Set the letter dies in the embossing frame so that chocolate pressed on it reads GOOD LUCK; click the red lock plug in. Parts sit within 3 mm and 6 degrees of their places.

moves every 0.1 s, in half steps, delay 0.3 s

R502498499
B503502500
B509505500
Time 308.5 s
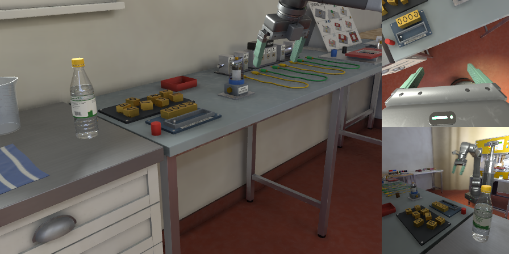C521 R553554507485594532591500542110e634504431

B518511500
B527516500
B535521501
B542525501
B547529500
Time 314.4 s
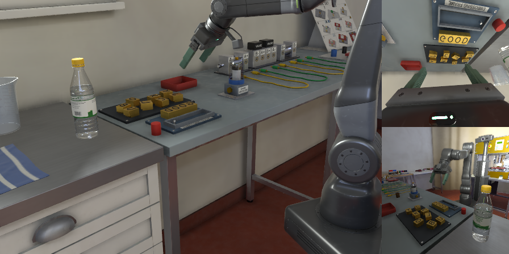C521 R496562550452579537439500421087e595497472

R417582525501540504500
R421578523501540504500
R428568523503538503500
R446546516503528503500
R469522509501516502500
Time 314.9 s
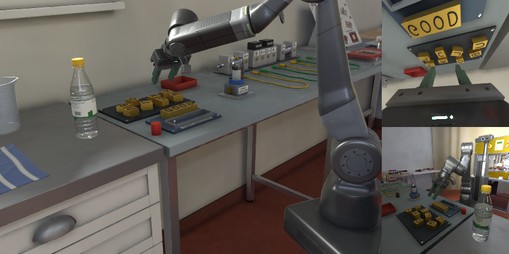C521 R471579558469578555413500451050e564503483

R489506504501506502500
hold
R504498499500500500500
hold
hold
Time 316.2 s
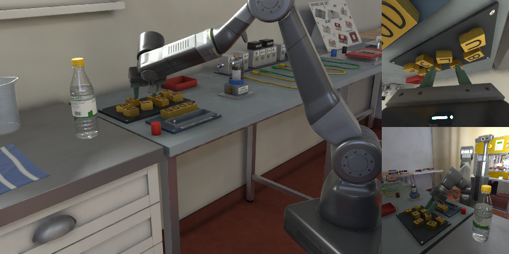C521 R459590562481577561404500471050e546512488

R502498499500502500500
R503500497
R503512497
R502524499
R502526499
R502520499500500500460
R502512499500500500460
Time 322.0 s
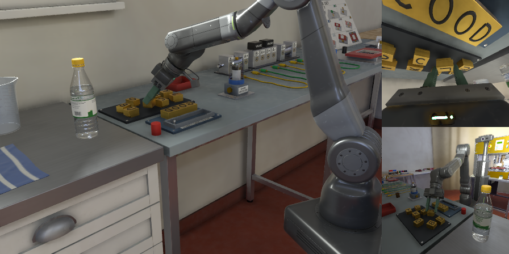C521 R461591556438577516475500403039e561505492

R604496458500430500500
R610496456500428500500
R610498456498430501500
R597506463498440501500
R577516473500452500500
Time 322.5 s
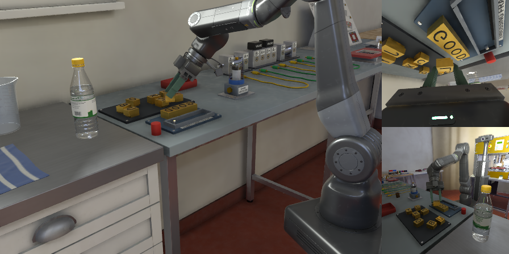C521 R481586548437577487521500402039e574502491

R549524482500468500500
R524528491499484498500
R511520496
hold
hold
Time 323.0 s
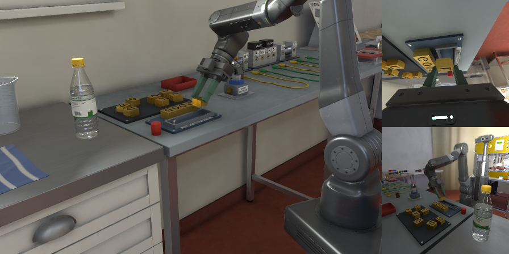C521 R503589540451576458565501424039e578501494

hold
hold
hold
R499500498
hold
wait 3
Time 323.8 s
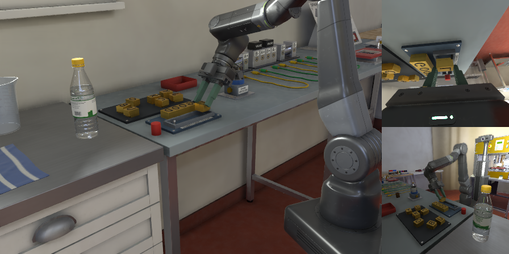C521 R504592539453577457567500426039e577502495

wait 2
R504498499
R504498499501500502500
R504502500
R504506500
R504508499
R502508499
R502508499
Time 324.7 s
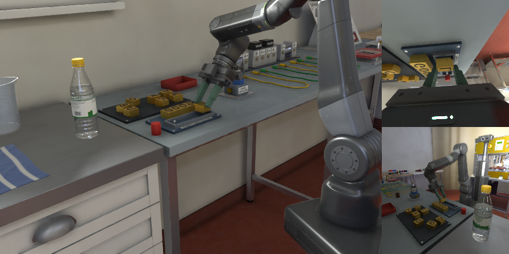C521 R505593539452577457567500425039e577502495

R502508499
R504506500
R507502502
R505498502500500500510
R503498501500500500508
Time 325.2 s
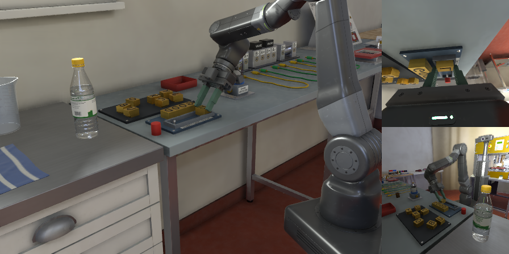C521 R505596539452577457567500426039e576502496

hold
hold
hold
hold
hold
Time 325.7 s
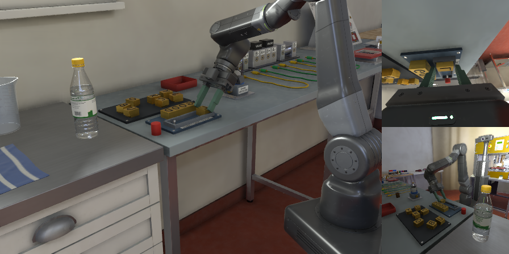C521 R506596540452577457567500425049e576502497

hold
R502486499
R497474499500502500500
R485462499500512500500
R468460501500522500503
R445472502500536500500
R426488502500550500500
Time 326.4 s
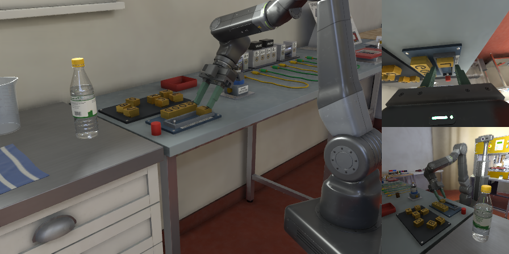C521 R505592540451577458565500424047e577502496

R414498505500560500500
R410500506500566500500
R411500508500566500500
R416500508503564501500
R422500508503562501500
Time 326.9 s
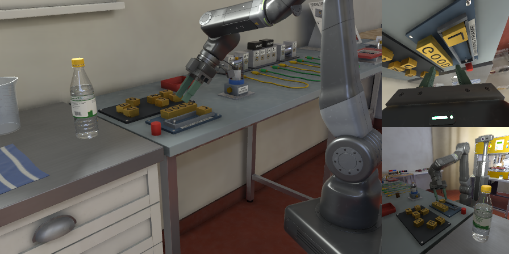C521 R486588542439577483527499404050e578500489

R427498506501558502500
R431498505501554502500
R433500504503554501500
R436504505503552501500
R442508505501548502500
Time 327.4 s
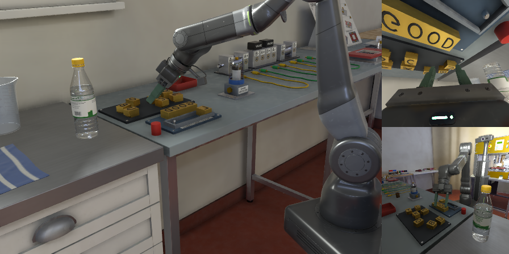C521 R464587544439577519469500405050e569502484

R456510504501538502500
R475508501501526502500
R490502502
R499500503501504502500
R503498501
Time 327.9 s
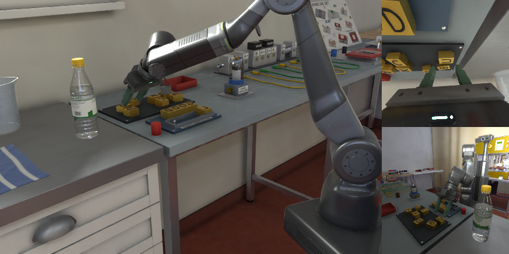C521 R448590545453577543433501426050e553508483

hold
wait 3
R504498500
hold
hold
hold
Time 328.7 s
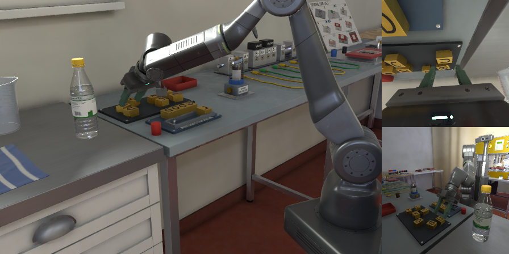C521 R448590545454576545430500428050e551509483

R502498499497500499500
R504500499
R504512499
R504524499
R502526499
R502520499500500500460
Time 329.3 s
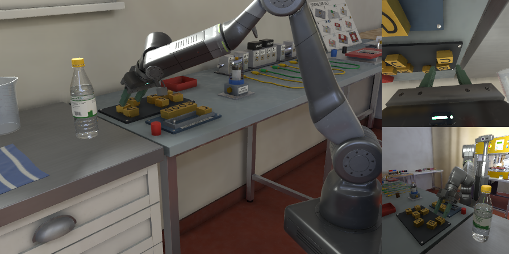C521 R448590545454577544430500428050e551508484

R502510499501500502460
R502502499500500500460
R502498499500500500500
R502498499500500500461
hold
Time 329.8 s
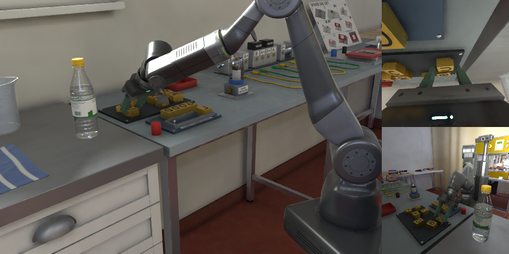C521 R448596545454577544430500428050e549510484

R502496499
R502486499
R504472499
R508458499501494502500
R516450496501486502500
R529462493500474500500
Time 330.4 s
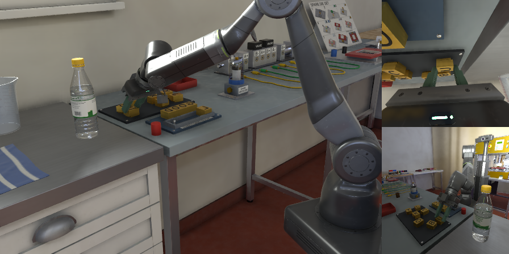C521 R448595545454577544430500428039e549509484

R543480490500462500500
R556494490500452500500
R563498487500446500500
R565498486500442500500
R569498485499440498500
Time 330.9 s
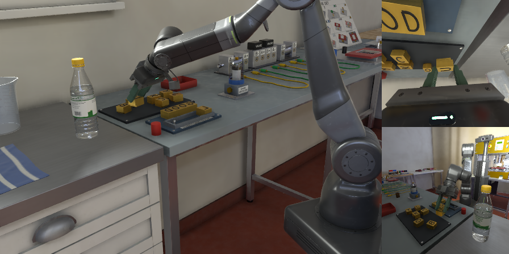C521 R454586544446577535446500416039e560505483

R571496484499438498500
R575496482500436500500
R578496481500434500500
R581498482500434500500
R581498482500436500500
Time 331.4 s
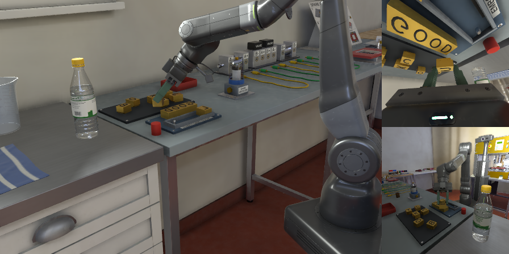C521 R472586540436577501497499400039e574500485

R577500484500440500500
R562510489500452500500
R543522494499468498500
R524528495499482498500
R512524498
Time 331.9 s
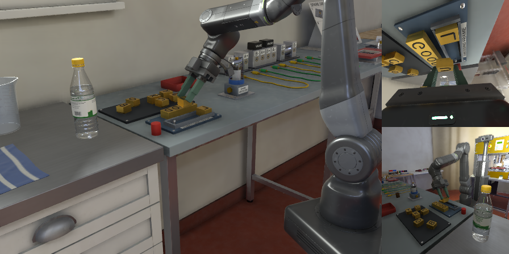C521 R493586535446577465554500416039e578500489

R506512498
hold
hold
R502498499
hold
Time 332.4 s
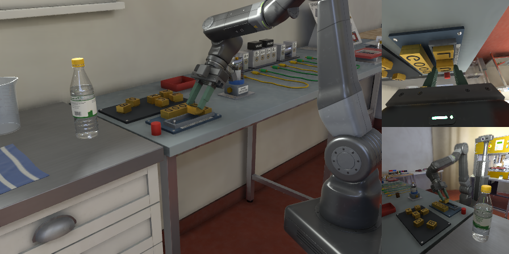C521 R499592534452577457567500425039e576501493

hold
R500498500
R499498498
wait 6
R503498501
R504500500
R504502500
R504504500
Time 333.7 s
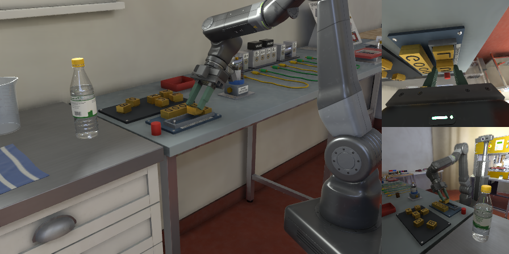C521 R499592534452577457567500425039e576501493

R503508501
R502510499
R502508499
R502508499
R504506500
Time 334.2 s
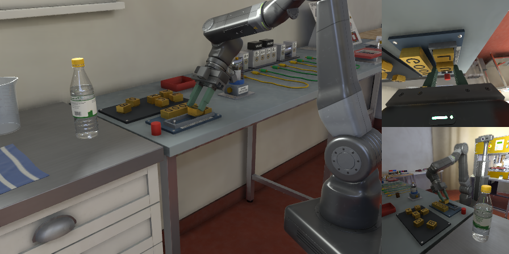C521 R499594534452577457567500426039e575502494

R508500503
R508500505500500500510
R505500502500500500508
hold
hold
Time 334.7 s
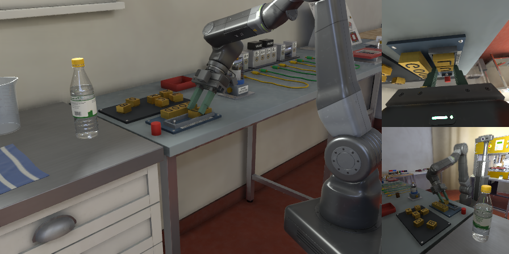C521 R500596535452577457567500425039e575502495

hold
hold
R502498499
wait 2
R500486500
R499470503
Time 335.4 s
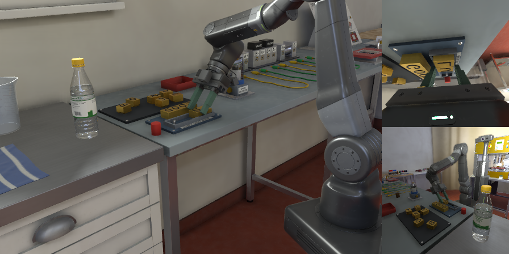C521 R500596535452577457567500425047e575502495

R488460513
R474460527500500500503
R453476550
R436490567500498500500
R427498577
R423500578501498502500
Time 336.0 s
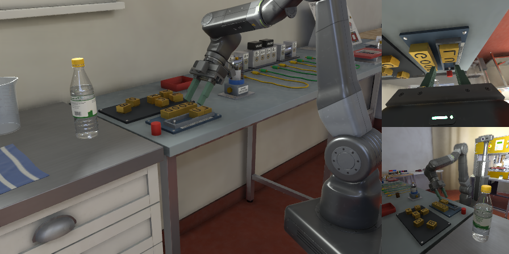C521 R497588538452577457567500425047e574502495

R430504574501498502500
R441510563500498500500
R459510543501498502500
R475508524
R491502510
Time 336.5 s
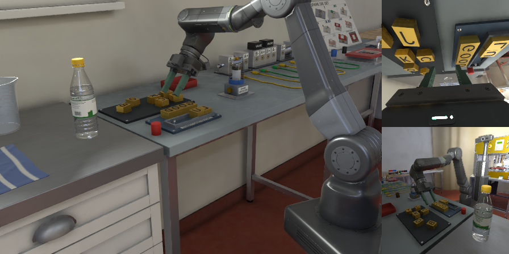C521 R478588559454577456568500427050e558514512

R499500503
hold
R502498499500500500500
hold
hold
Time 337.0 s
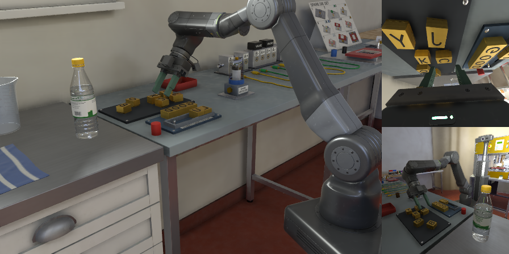C521 R471590566454577456569500428050e552520519

R504498499
R506498500500502500500
R506510500
R504524500
R502526499
R502520499500500500460
R502510499500500500460
R502502499500500500460
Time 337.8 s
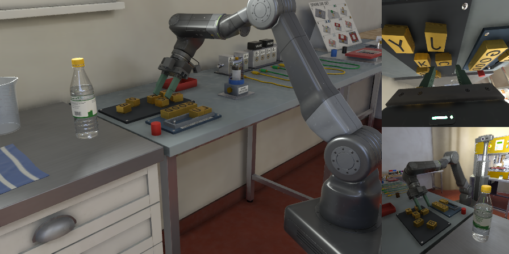C521 R471593566453577456568500427050e552520519

R501498497500500500461
R501496497
R502484499
R504470499
R509456490
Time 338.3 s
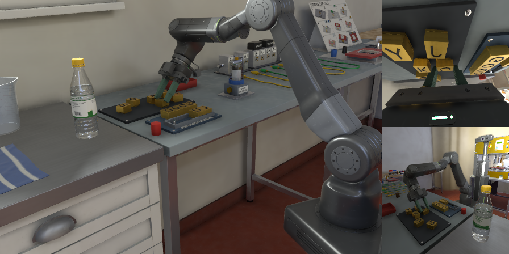C521 R471596566454577456568500427039e551521520

R517450477
R529464453500502500500
R542484431500504500500
R553494414
R559496403500502500500
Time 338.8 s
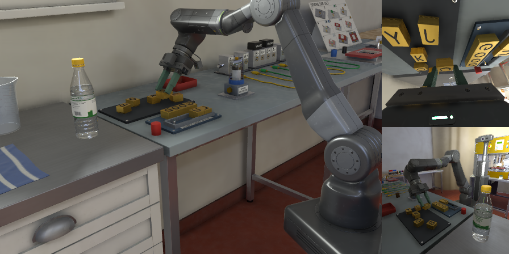C521 R474587563454577456568500427039e554518516

R559496403
R558498410
R546508429
R531516452500498500500
R516522475
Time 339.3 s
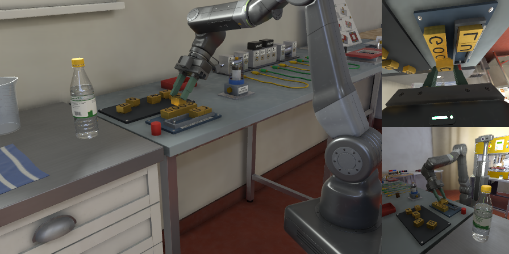C521 R488586538452577458566500425039e569504498

R507524491
R503514497
R502502499
hold
hold
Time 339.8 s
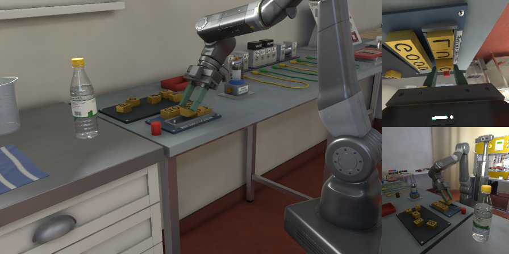C521 R493592528453577457567500426039e575501491

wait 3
R501498502
R501500502
R503504501
R503506501
R503508501
R502508499
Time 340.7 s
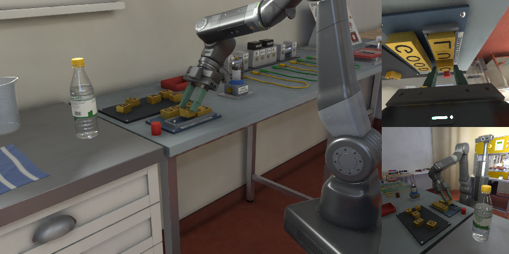C521 R493592529453577457567500426039e574501491

R502508499
R502510499
R504506500
R508500503
R508500505500502500510
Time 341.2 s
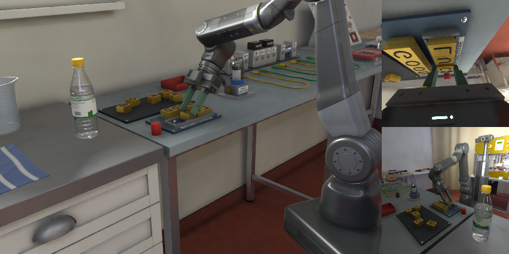C521 R493595529453577457567500426039e573502492

R506500504500502500508
hold
hold
hold
hold
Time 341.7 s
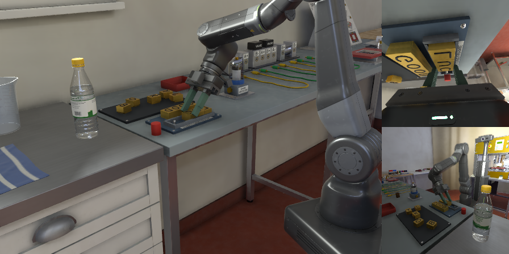C521 R494596530452577458566500425039e574502493

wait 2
R500482500
R497466503500504500500
R489460517500518500500
R476464533500534500503
R460476554501554502500
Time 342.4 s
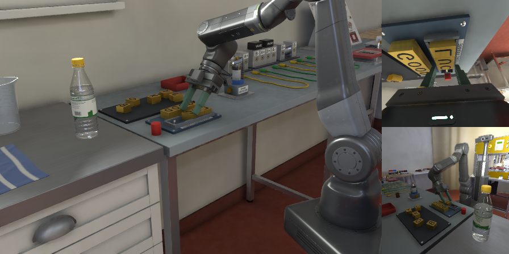C521 R494593530452577458566500425047e574502492

R452492570501568502500
R448500577500574500500
R447500580500578500500
R449500581501578502500
R453500580503576501500
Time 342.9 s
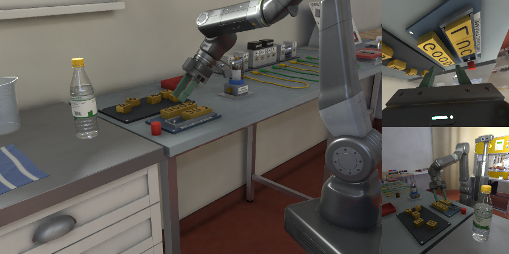C521 R485587544438577484525500403050e576501490

R456500576502574499500
R457498572503570501500
R460500569503566501500
R464504563503562501500
R473510549503548501500
